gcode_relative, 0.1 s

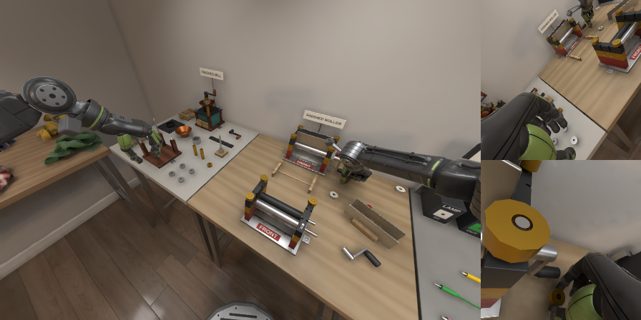R 601 -402 16, 0 0 -100, 50 -87 0, 10, tips 15 29 124, 16 64 125, 6 43 73, -10 40 65, -21 39 58. L 451 306 231, -1 0 -100, -64 77 0, 30, tips 15 -24 125, 21 -69 126, 4 -69 126, -13 -69 122, -27 -71 109. Base. Camera 107 7 550, 74 6 -67, 8 -100 0

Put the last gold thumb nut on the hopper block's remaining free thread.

T1 G91 G1 X-0.2 Y2.0 Z9.2 A0.0 B0.1 C0.5 S0.0
T1 M100 (thumb) -0.1 1.7 -0.2
T1 M100 (index) -0.8 -1.6 -0.3
T1 M100 (middle) 0.0 0.0 -1.1
T1 M100 (ring) 0.0 0.0 -1.1
T1 M100 (little) 0.0 1.0 -1.1
